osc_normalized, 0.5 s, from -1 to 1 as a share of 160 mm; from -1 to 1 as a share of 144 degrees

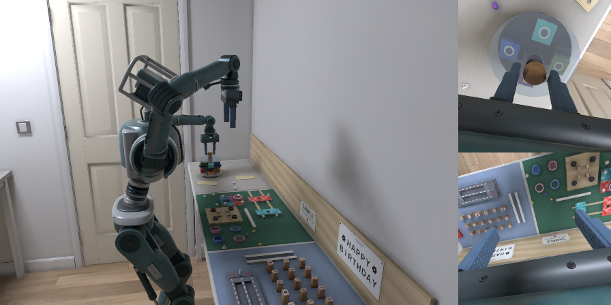R 332 -252 1313, 0 0 -100, 0 100 0, 110. L 366 591 952, 0 1 -100, -100 -8 0, 41. Base. Camera 97 -1482 1551, 18 94 -27, 98 -19 0

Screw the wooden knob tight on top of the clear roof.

[0.000, 0.000, 0.000, 0.000, 0.000, 0.000, -1.00, 0.000, 0.001, 0.001, -0.001, -0.005, 0.442, 0.26, 0.000, 0.000, 0.000]
